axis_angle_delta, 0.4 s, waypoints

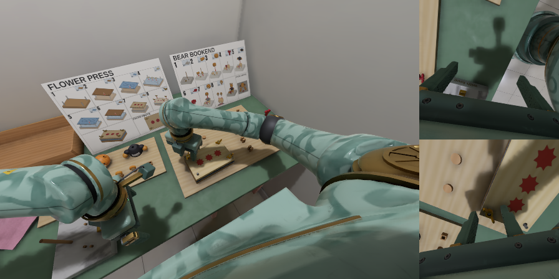R 424 -89 895, 0 -1 -100, -77 -63 0, 42. L 287 101 945, 0 -1 -100, -100 -10 0, 110. Base. Camera 138 -35 1352, 54 -28 -79, -46 -89 0

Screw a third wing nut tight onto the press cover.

right position: 0.0 0.0 0.0; rotation: 0.00 0.01 1.00 20.1
left position: 0.0 0.0 0.0
base: 0.0 0.0 0.0
